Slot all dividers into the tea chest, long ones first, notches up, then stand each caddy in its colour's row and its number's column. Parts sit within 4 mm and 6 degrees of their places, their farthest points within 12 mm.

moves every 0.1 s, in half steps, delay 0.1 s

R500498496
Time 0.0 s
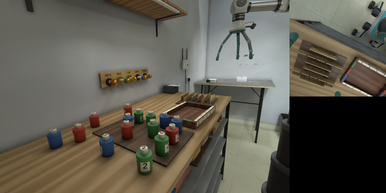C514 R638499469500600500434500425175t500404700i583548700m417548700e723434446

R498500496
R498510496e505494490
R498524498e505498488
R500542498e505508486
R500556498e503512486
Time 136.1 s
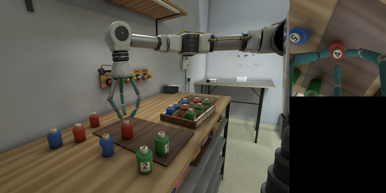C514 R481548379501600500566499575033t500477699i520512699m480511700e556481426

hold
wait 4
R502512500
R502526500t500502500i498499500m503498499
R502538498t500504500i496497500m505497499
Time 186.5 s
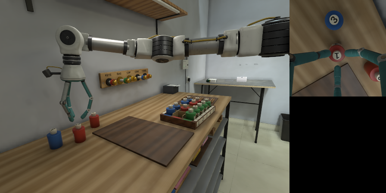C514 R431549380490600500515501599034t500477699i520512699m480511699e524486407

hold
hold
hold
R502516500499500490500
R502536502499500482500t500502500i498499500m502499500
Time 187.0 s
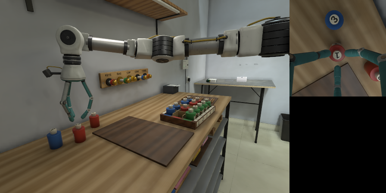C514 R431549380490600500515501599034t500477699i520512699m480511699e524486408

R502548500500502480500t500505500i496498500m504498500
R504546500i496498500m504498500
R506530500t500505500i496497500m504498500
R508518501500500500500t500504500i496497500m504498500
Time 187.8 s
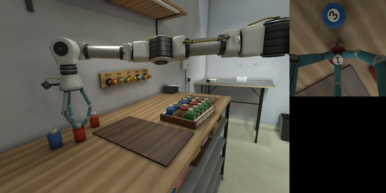C514 R431558381500600500516500599020t500485700i514508700m485509700e521488398

R506482500t500509497i488493495m513492495
R506468498
R506454498
R506448498
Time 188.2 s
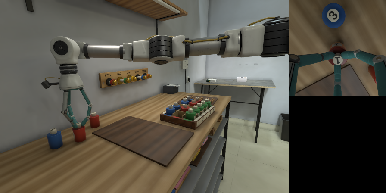C514 R431556381500600500516500599017t500486699i513507699m486508699e521487398

R506458498t500509497i488493495m513493495
hold
Rt500510497i487493495m514492495
Rt500511496i485492494m516491494
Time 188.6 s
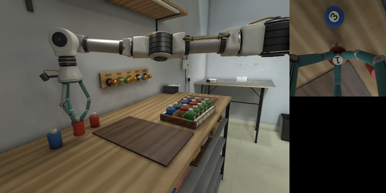C514 R431550381500600500516500599017t500486699i513507699m486508699e521484398

Rt500512496i483491493m517490493
hold
hold
hold
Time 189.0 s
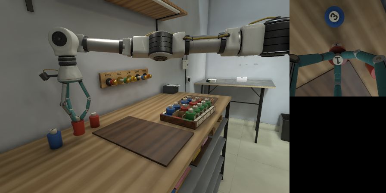C514 R431550381500600500516500599017t500486699i512507699m486508699e521484398

R516476501
R530456506
R561446517
R594448528
R623464538
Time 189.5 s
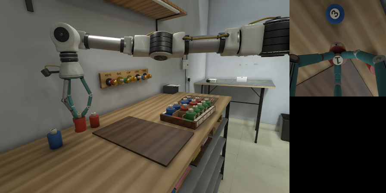C514 R434545381499600500516500599017t500486699i512507699m486508699e522483403

R641474543
R651484546
R655486544
R657488545500500496500
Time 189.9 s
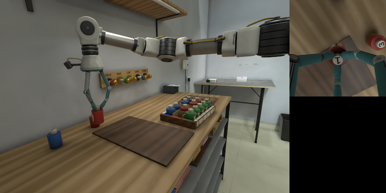C514 R453541388498600500516500599017t500486699i512507699m486508699e534485427

R657488545
R655488544
R655488544
R655488544
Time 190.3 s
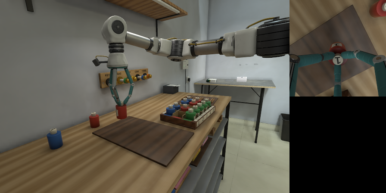C514 R477540395499600501516499599017t500486699i512507699m486508699e550485445

R655488546
R653488546
R653490546500500496500e627480562
R653490544e636482557
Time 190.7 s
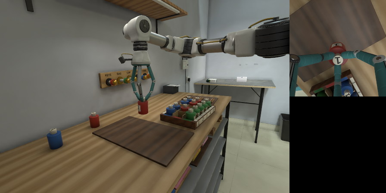C514 R501538402499600501516499599017t500486699i512507699m486508699e569481459

R651490542e641488549
R651490544e649490542
R647488542
R630490536
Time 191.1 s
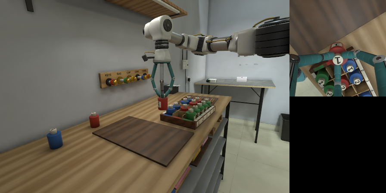C514 R524537410500600501516499599017t500486699i512507699m486508699e590479467

R606492528
R569494519
R537496509
hold
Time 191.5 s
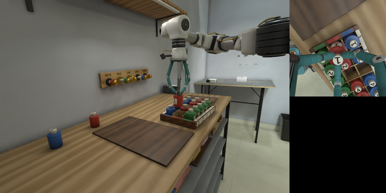C514 R542536415500600501516499599017t500486699i512507699m486508699e610477470

hold
hold
hold
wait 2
R500498500i483492493
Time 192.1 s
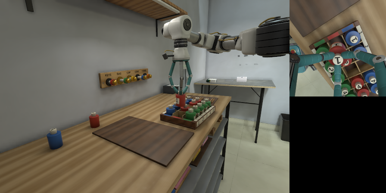C514 R544536415501600501516499599017t500486699i512507699m486508699e612477470

hold
hold
hold
hold
R502518498
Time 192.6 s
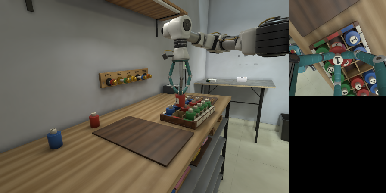C514 R543536416501600501516499599017t500486699i512507699m486508699e612477470

R502540496
R502564496e508508501
R502574496e508508501
R502576498e508506501
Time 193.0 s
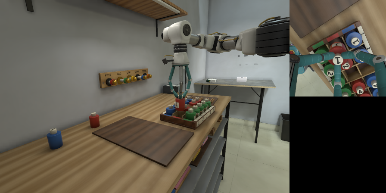C514 R543543415501600501516499599017t500486699i512507699m486508699e612477470

R502570500e506504500
R502556500e504504500
R502540500t500508497i487493495m514493495
Rt500503499i496498498m505498498
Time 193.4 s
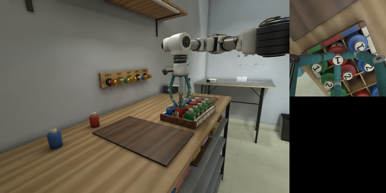C514 R543554415501600501516499599017t500486699i512507699m486508699e612478470

Rt500499500i501500500m499500500
Rt500499500i501501500m499500500
Rt500498500i501501500m498500500
Rt500498500i502501500m498501500
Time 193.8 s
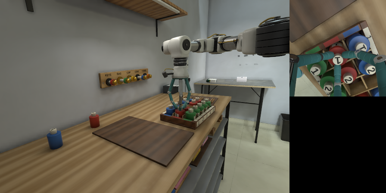C514 R543556416501600501516499599021t500484699i514508699m484509699e613478470

Rt500495500i505503500m496503500
Rt500494500i505503500
hold
R502494498i502501500
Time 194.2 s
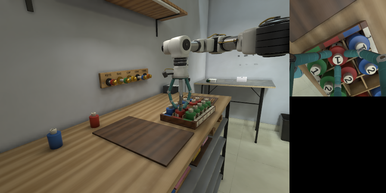C514 R543556416501600501516499599032t500478699i519511699m481511699e613478470

R500474498t500499500
R492454497t500499501
R464440497
R430440496e432506497
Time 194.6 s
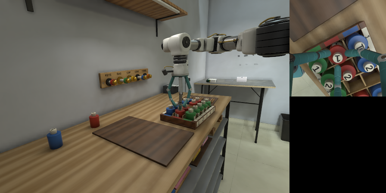C514 R542552415501600501516499599034t500477699i520512699m480511699e612478470

R394456496502500502500
R372474496
R360490497502500504500
R356498497502500506500
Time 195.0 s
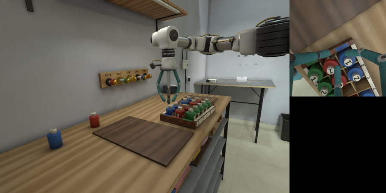C514 R527546415500600501516499599034t500476700i520512699m480511699e599479469

R354502496
R352502494502500506500
R354502496502500506500
R354502496501500508500
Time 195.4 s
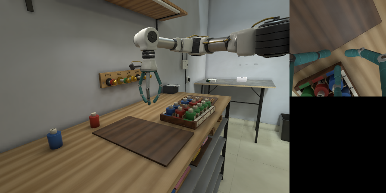C514 R503546415499600501516499599034t500476700i520512699m480511699e581480464

R354502496501500508500
R354502496501500508500
R354502496501500508500
R356502497
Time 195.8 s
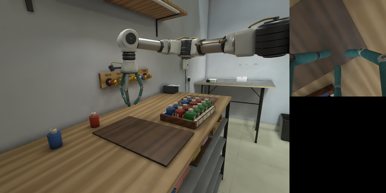C514 R479547415496600502516499599034t500476700i520512699m480511699e564483456

R356502497501500508500e400510420
R356502497e401508408
R356502497503500508500
R362500497
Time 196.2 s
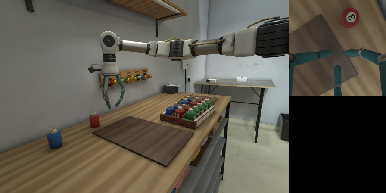C514 R456548414493600501516500599034t500476700i520512699m480511699e548485444

R382500497
R410498497502500506500
R446496500
hold
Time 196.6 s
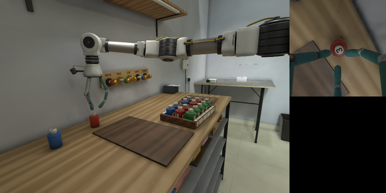C514 R437549414492600502516499599034t500476700i520512699m480511699e534485427

hold
hold
R502496498
hold
hold
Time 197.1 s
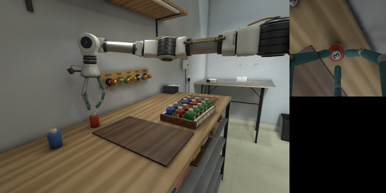C514 R435548414490599502516499599034t500476700i520512699m480511699e532484424

R506508498498500494500
R506520498497500488500
R506532500497500484500
R504534500497500484500t500503500i498499500m502499500
R506534500t500505500i497498500m504498500
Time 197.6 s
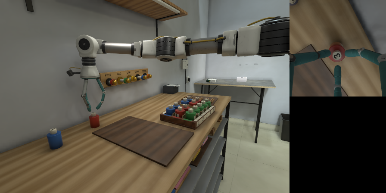C514 R435551414495600501516500599034t500476700i520512699m480511699e529485419

R506530498498500494500t500505500i497498500m504498500
R506524498t500505500i497498500m504498500
R506516498t500505500i497498500m504498500
Rt500505500i497498500m504498500
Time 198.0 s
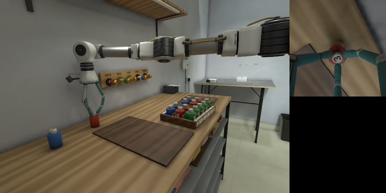C514 R435557414500600500516500599024t500483700i517510699m485509699e526486414

Rt500501500i497498500m499500500
Rt500502500i499500500m501499500
R506494498t500507497i493496497m508495497
R506482498t500511496i488493496m513492495
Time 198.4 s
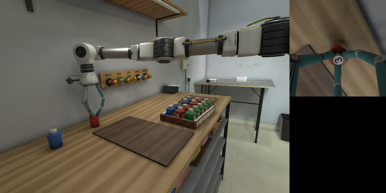C514 R435558414500600500516500599020t500485700i515509699m486509700e526487413

R506468498
R506454498i489493496
R508448499
R506458496i488493495m513492495
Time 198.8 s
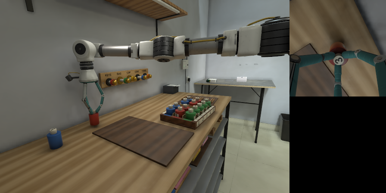C514 R435554414500600500516500599017t500487699i514508699m487508699e526485413

Rt500511496i486492494m515491494
Rt500512496i485491494m517490494
Rt500513496i484490494m517489493
R508494499
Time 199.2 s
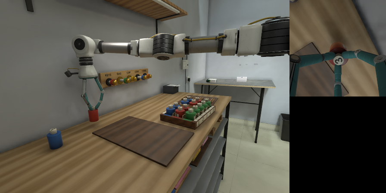C514 R435550414500600500516500599017t500487699i513508699m487508699e526483413

hold
hold
R506474498
R510450499
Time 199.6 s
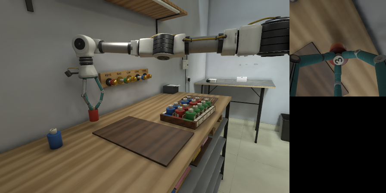C514 R436550414500600500516500599017t500487699i513508699m487508699e526483413

R524426500
R548416504
R583430513
R613450519
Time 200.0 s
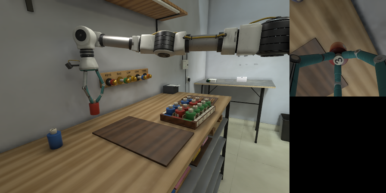C514 R439540415500600500516500599017t500487699i513508699m487508699e528480417

R637472523
R649486524500500498500
R655494522
R655498522
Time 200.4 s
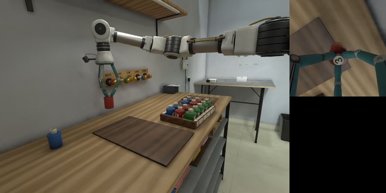C514 R458536418499600501516499599017t500487699i513508699m487508699e542482438

R655498522
R655498524
R655498524
R655498524e619498566
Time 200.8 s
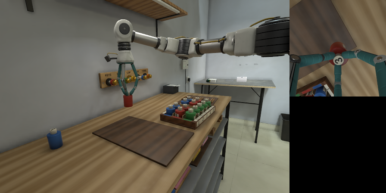C514 R482536422499600501516499599017t500487699i513508699m487508699e561483454

R653498522e624502558
R653498522e626504550
R653500522500500496500e631504544
R653498524e638488537
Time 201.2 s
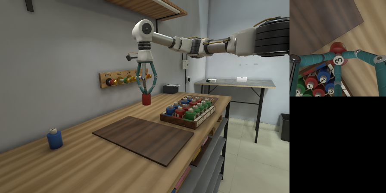C514 R505536426499600501516499599017t500487699i513508699m487508699e581482464

R653500524e644468527
R651498524e657458520
R651496524e662462511
R651496524e659476498
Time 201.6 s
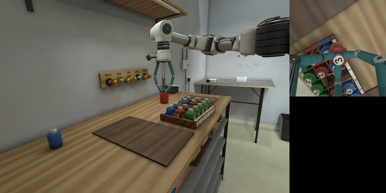C514 R529536430500600502516498599017t500487699i513508699m487508699e603479469

R649496524e661494491
R645498521t500508498i489494496m513493496e658506480
R625498518t500509497m513492495e636512477
R601500514t500508497m512493495e608510474
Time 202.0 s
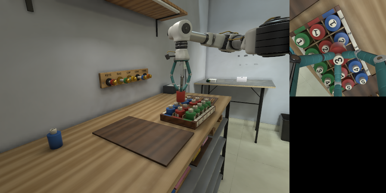C514 R551536434500600502516498599017t500487699i513508699m487508699e629477469

R564498507e568510483
hold
R512498501
hold
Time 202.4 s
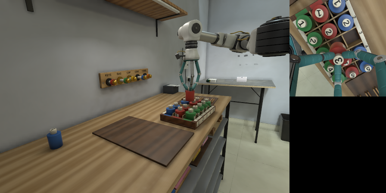C514 R562536436501600501516498599017t500487699i513508699m487508699e643478465

hold
hold
R498518496
R496542494502500500500
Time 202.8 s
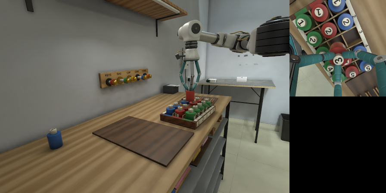C514 R562536436501600501516499599017t500487699i513508699m487508699e644478465

R496564494
R498576496e504522500
R500576496t500509497i488493495m513492495e508524501
R502572498t500510497i486492495m515491494e508524501
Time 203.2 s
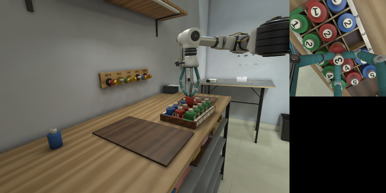C514 R561546435501600502516498599017t500487699i513508699m487508699e644479465

R502556498t500512497i485491494m517490494e504518500
R502540498t500509497i488493495m513492495
Rt500503499i496498499m504497499
Rt500499500i500501500m499500500
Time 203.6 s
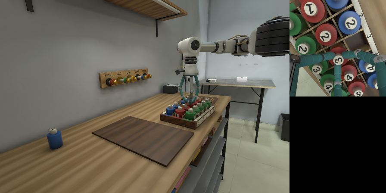C514 R561555435501600502516498599017t500487699i514508699m487508699e644483465

Rt500499500i501501500m499501500
Rt500498500i502501500m499501500
Rt500498500i502501500m498501500
Rt500494500i505502500m495503500
Rt500493500i504502500
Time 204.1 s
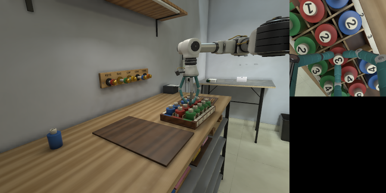C514 R561556435501600502516498599023t500484699i516509699m484509700e644483465

hold
R500494498
R496474496
R489452493
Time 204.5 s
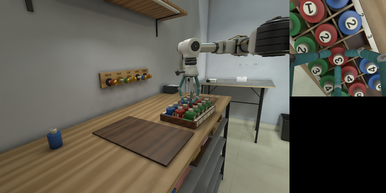C514 R561556435501600502516498599034t500477699i520511699m480512700e644483465

R461438481e447488516
R428438466500498502500e402488522
R395456452502494504500e365492527
R374474442502488504500e342492524
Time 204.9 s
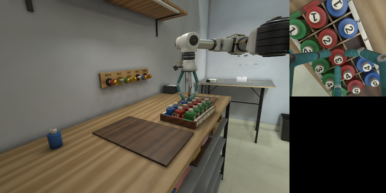C514 R557548434501600502516498599034t500477699i520511699m480512700e638481467

R365490437502484506500e336498515
R361498437501480508500e337504503
R359500435503478510500e344506494
R361502435503478510500e349510484
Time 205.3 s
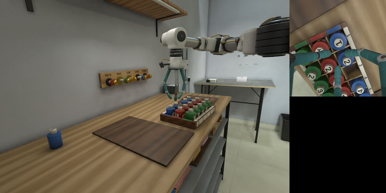C514 R536545425498600503508497600034t500477699i520511699m480512700e613480470

R361500435503478510500
R361500435501478510500
R361500435503478512500
R361500435503478512500
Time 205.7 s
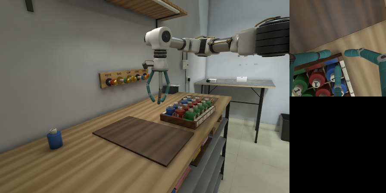C514 R514546415493600504497496600034t500477699i520511699m480512700e589481467

R361500435503478512500
R363500437503478510500
R361500437501478510500
R363500437501478512500
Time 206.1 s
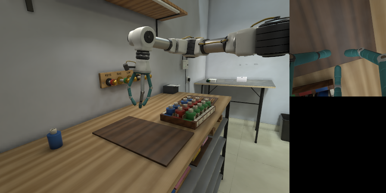C514 R491547405488599504485494599034t500477699i520511699m480512700e569482459

R363502437503478512500
R363502437503476512500
R361500437503478512500e406508416
R361500437503478512500
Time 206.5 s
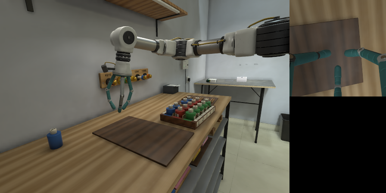C514 R469547396482598503473492596034t500477699i520511699m480512700e552485447

R363500437503478512500
R363498437503478512500
R363500437503478510500
R360500439503478510500
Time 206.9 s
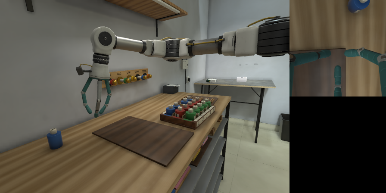C514 R446548386477597502462490592034t500477699i520511699m480512700e538486433

R362500439503480510500
R368500441501482510500
R388500449501488508500
R413498459
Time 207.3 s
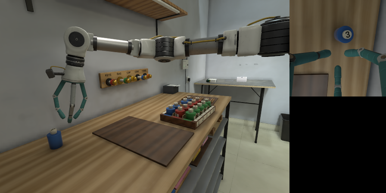C514 R424548376473596500453487587034t500477699i520511699m480512700e526486412

R448496474
R477496488
hold
hold
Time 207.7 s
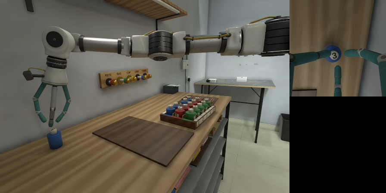C514 R412548371472596499451486586034t500477699i520511699m480512700e520484394

hold
hold
R510518499500500502500
R514538501
R514552501
